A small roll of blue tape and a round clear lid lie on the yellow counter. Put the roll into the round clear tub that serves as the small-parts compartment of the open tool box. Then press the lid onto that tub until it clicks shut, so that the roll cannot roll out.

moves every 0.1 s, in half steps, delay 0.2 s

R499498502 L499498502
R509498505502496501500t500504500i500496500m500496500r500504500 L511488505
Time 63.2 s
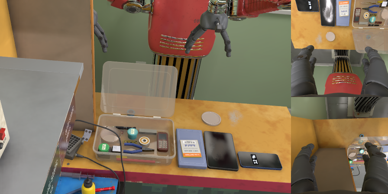C539 R457659523500600500600500498126t518426647i518574647m482574647r482426647e420617594 L569649513500600500400500502126t518574647i518426647m482426647r482574647e643605546

R524496510507488504500t500507500i500493500m500493500r500507500e506500481 L526474512
R541494515512478508500t500510500i500491500m500491500r500509500e514492469 L543460517
R553496518515472511500t500510500i500490500m500490500r500510500 L556448521
R557498524517470512500t500508500i500490500m500490500r500510500 L561442525
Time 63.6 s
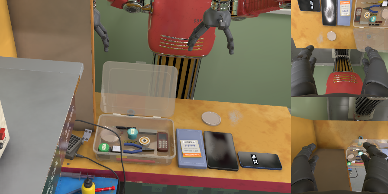C539 R462659525497600505600503506117t518434647i518566647m482566647r482434647e422616591 L574645515500600500400500502126t518574647i518426647m482426647r482574647e647603548

R559498526517470512500t500506500i500490500m500490500r500510500 L563440526e545480537
R556498528515470511500t500505500i500489500m500489500r500511500e537462469 L563442526e542468548
R554498527517468512500t500506500i500489500m500489500r500511500e540460471 L563438526e539460558
R553500531517468512500t500507500i500489500m500489500r500511500e539466470 L557444524e532466552
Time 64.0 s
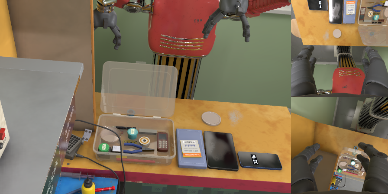C539 R474659530485598515595510529094t518444647i518553647m482553647r482447647e429610583 L587633520500600500400500502126t518574647i518426647m482426647r482574647e657599556

R553502533517468512500t500508500i500489500m500489500r500511500 L548454521e526480537
R548504536516468509500t500508500i500489500m500489500r500511500 L535468515
R545506539516468509500t500508500i500495500m500495500r500505500 L524476510
R543508543514468509500t500508500i500495500m500495500r500505500 L513484506
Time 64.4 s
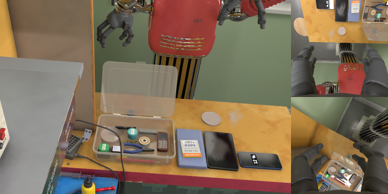C539 R484660537472594522584513553071t518453647i518540647m482540647r482460647e437603577 L598623525500600500400500502126t518574647i518426647m482426647r482574647e663594565

R542508546514468509500t500508500i500496500m500496500r500504500
R538510547514468509500t500504500 L501496503
R535514549516468509500t500505500
R536516547516468509500t500504499i500494499m500494499r500506499
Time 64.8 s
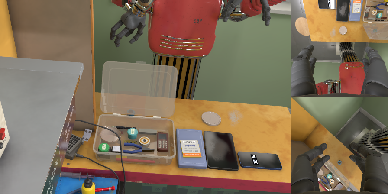C539 R493662547460589523568512572057t518462647i518535647m482535647r482465647e444600572 L599621525500600500400500502126t518574647i518426647m482426647r482574647e663594566

R538518541517468512500t500507499i500489498m500489498r500511498e553476472
R534520533517470514500t500501500i500500499m500500499r500500499e561474471
R531524528515468513500i500505500m500505500r500495500e566476470
R527528521514468510500i500506501m500506501r500494501e566478474
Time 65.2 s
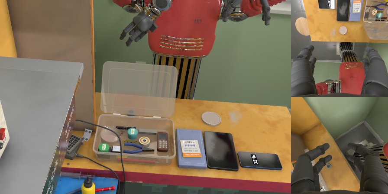C539 R500666555447582522548507588044t518468646i518528646m482528646r482472646e456595566 L599621525500600500400500502126t518574647i518426647m482426647r482574647e663594566

R524532518512468510500e566484474
R521534515510466509500e559496472
R518536510508466509500
R517538507505466510500
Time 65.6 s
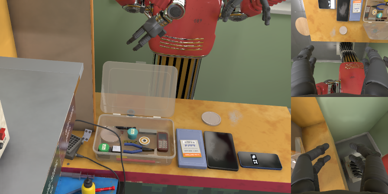C539 R504673559436575515525502597052t518466647i518534647m482534647r482466647e469592560 L599621525500600500400500502126t518574647i518426647m482426647r482574647e663594566

R518540503503464509500
R519542500501464509500
R518544495501466511500
R518544489498468512500
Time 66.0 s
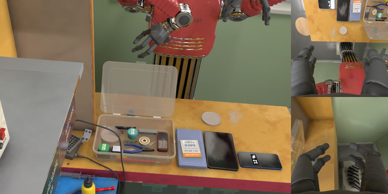C539 R508682559428570499498500600052t518466647i518534647m482534647r482466647e482595553 L599621525500600500400500502126t518574647i518426647m482426647r482574647e663594566

R520546483496466513500
R520548477492466512500
R515550471492468512500
R511548466492468512500
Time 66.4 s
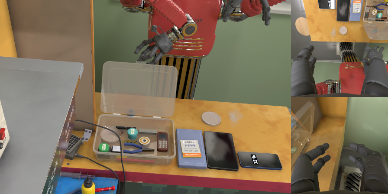C539 R512692554424562479474501597052t518466647i518534647m482534647r482466647e498602547 L599621525500600500400500502126t518574647i518426647m482426647r482574647e663594566

R507546463491468510500
R502544459491468508500
R495542456492466506500
R489540455494466505500
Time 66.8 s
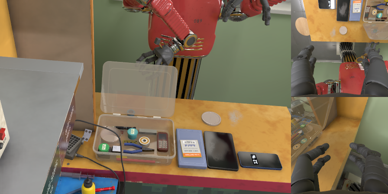C539 R514703545427554458452504588052t518466647i518534647m482534647r482466647e510609543 L599621525500600500400500502126t518574647i518426647m482426647r482574647e663594566

R488538452496464505500
R486536452497464503500e493526487
R481536452499464502500
R478532456501466503500
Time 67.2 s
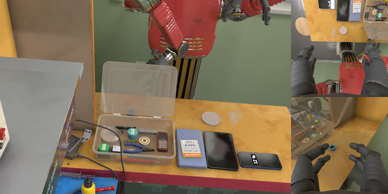C539 R512711534439550438431504572052t518466647i518534647m482534647r482466647e511615540 L599621525500600500400500502126t518574647i518426647m482426647r482574647e663594566

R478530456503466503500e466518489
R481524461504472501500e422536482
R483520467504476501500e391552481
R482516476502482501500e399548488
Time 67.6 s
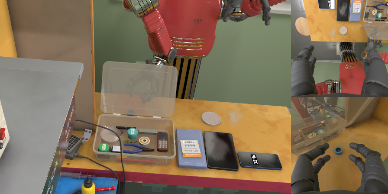C539 R508718524454550427416501554052t518466647i518534647m482534647r482466647e502620537 L600621525500600500400500502126t518574647i518426647m482426647r482574647e663594566

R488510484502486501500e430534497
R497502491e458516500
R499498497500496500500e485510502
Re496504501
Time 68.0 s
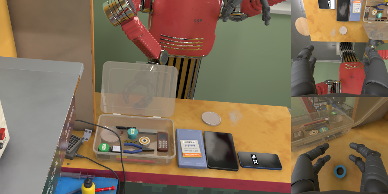C539 R506721520461551424411500545052t518466647i518534647m482534647r482466647e486627536 L599621525500600500400500502126t518574647i518426647m482426647r482574647e663594566

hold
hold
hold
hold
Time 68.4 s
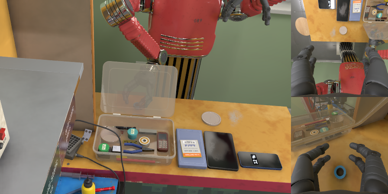C539 R506721520462551423410500545052t518466647i518534647m482534647r482466647e485627536 L599621525500600500400500502126t518574647i518426647m482426647r482574647e663594566

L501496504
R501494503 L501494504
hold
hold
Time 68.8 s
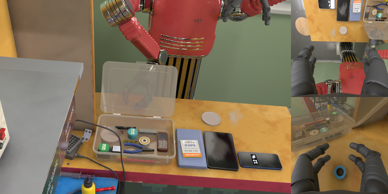C539 R506721520462551423410500545052t518466647i518534647m482534647r482466647e485627536 L599621525500600500400500502126t518574647i518426647m482426647r482574647e663594566

hold
R505502512507508498500
R510508522513514493500
R513514527516516490500
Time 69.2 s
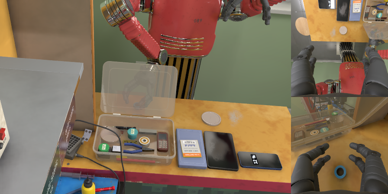C539 R506721521460553425411500546052t518466647i518534647m482534647r482466647e485627536 L599621525500600500400500502126t518574647i518426647m482426647r482574647e663593566

R511518526516516490500
R509518519511514493500
R505518512506508495500t500502500i500498500m500498500r500502500
R504514508503504497500t500506500i500495500m500495500r500505500
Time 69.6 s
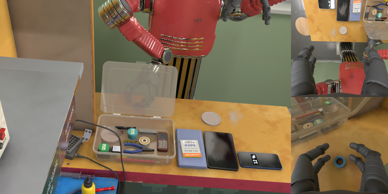C539 R508725526456563436417500556052t518466647i518534647m482534647r482466647e484630535 L599621525500600500400500502126t518574647i518426647m482426647r482574647e663593566

R501510504t500509500i500491500m500491500r500509500
Rt500510500i500489500m500489500r500511500
Rt500510500i500489500m500488500r500512500
R500504500t500508500i500489500m500487500r500512500
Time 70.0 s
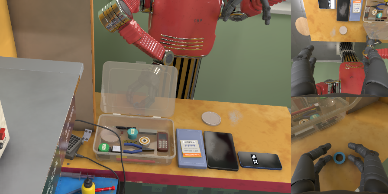C539 R508728527455564437418500558035t518475647i518526647m482529647r482473647e484632535 L599621526500600500400500502126t518574647i518426647m482426647r482574647e663593566

Rt500506500i500495500m500489500r500506500
Rt500502500m500497499r500502499
Rt500503499i500496498m500492497r500507497
Rt500506497i500491496m500487495r500513495
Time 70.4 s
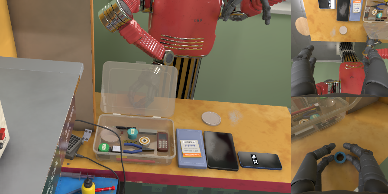C539 R509727527455564437418500558018t518484647i518517647m482524648r482478648e484632535 L599621526500600500400500502126t518574647i518426647m482426647r482574647e663593566

Rt500507497i500488496m500483495r500516495
Ri500492497m500483495
hold
hold
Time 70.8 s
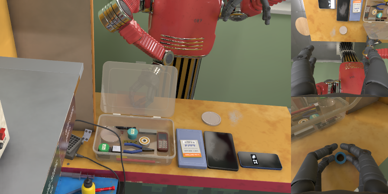C539 R508728527455564437418499558001t518490644i518507643m482524647r482480646e484632535 L599621526500600500400500502126t518574647i518426647m482426647r482574647e663594566

hold
hold
hold
hold
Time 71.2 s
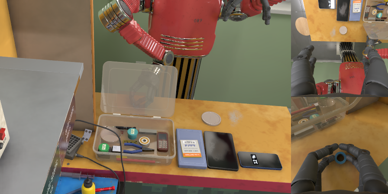C539 R508728527455564437418499558000t518491644i518506642m482525647r482480646e484632535 L599621526500600500400500502126t518574647i518426647m482426647r482574647e663594566

hold
hold
hold
hold
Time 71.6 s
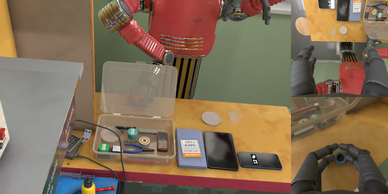C539 R508728527455564437418499558000t518491644i518506642m482525647r482480646e484632535 L599621526500600500400500502126t518574647i518426647m482426647r482574647e663593566

hold
hold
hold
hold
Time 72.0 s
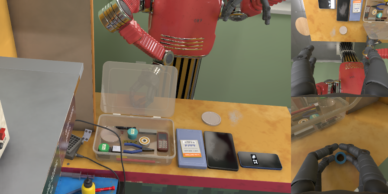C539 R508728527455564437418499558000t518491644i518506642m482525647r482480646e484632535 L599621526500600500400500502126t518574647i518426647m482426647r482574647e663593566

hold
hold
hold
hold
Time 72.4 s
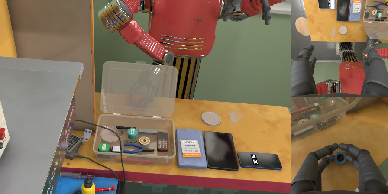C539 R508728527455564437418499558000t518491644i518506642m482525647r482480646e484632535 L599621526500600500400500502126t518574647i518426647m482426647r482574647e663593566

hold
hold
R506492500
R516482501499502497500
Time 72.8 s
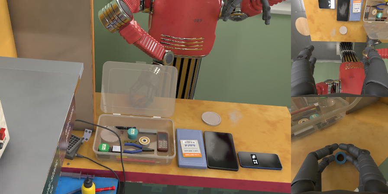C539 R508728527455564437418499558000t518491644i518506642m482525647r482480646e484632535 L599621526500600500400500502126t518574647i518426647m482426647r482574647e663593566

R539472502494506498500
R565472505490510499500e562504490
R589476504490512499500e585514489
R599482499490514499500e595516491
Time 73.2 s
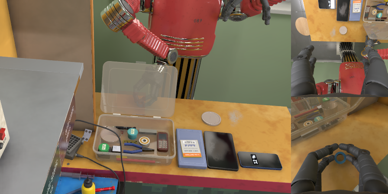C539 R516723527453562437421502561000t518491644i518506642m482524647r482480646e491632534 L599621526500600500400500502126t518574647i518426647m482426647r482574647e663594566

R604484494490518497500e608500502
R609488492493520496500e608498510
R608484481497522495500
R599484470500522494500
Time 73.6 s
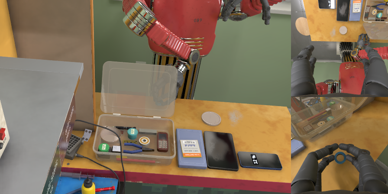C539 R538720526447559440429508570000t518491644i518506642m482524647r482480646e513633535 L599621526500600500400500502126t518574647i518426647m482426647r482574647e663593566

R587474449504524489500
R577468434509526486500
R554462420513526485500
R537458407515526484500
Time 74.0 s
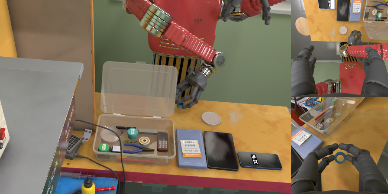C539 R558716517441565453444509582000t518491644i518506642m482524647r482480646e523636536 L599621526500600500400500502126t518574647i518426647m482426647r482574647e663593566

R514456400515528484500
R493458401514526488500
R465460410512524489500
R439464420510522488500
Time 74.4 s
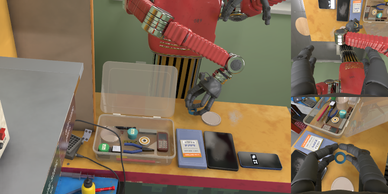C539 R562708498440576474463503593000t518491644i518506642m482524647r482480646e523637536 L599621525500600500400500502126t518574647i518426647m482426647r482574647e663593566

R416474441506516487500
R404482460502510488500
R398488473500506492500
R396490478499504496500
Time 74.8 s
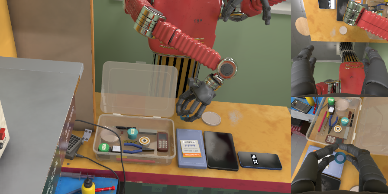C539 R546703484445582486475500597000t518491644i518506642m482524647r482480646e511635534 L599621525500600500400500502126t518574647i518426647m482426647r482574647e663594566

R396492483500504500500
R396492485
R398492485500502500500
R405494488
